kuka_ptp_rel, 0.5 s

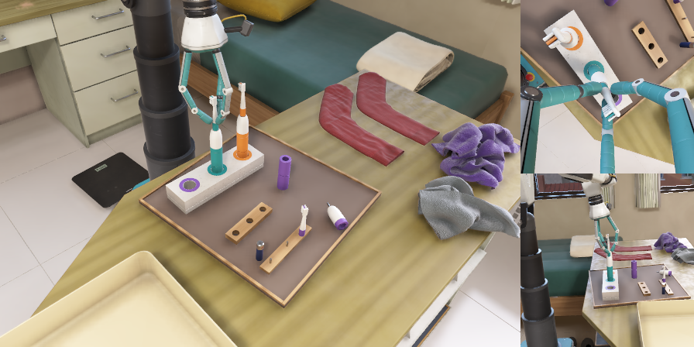R joints 81 42 -102 123 -118 80 -33, 386 -109 190, 19 -4 -98, 46 -88 13, 12, tips 0 -14 199, 10 6 199, -10 6 199. Torso joints 533. Camera 961 -552 690, -52 53 -67, 69 73 4

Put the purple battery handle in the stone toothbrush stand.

PTP_REL {A1 6.55, A2 1.98, A3 4.59, A4 2.98, A5 9.08, A6 3.27, A7 1.91}
GRIP(51.9)
SET_thumb({thumb_x 0.0, thumb_y -17.6, thumb_z 0.1})
SET_index({index_x 16.8, index_y 9.9, index_z 0.0})
SET_middle({middle_x -16.6, middle_y 10.0, middle_z 0.0})
SET_torso({t1 1.5})
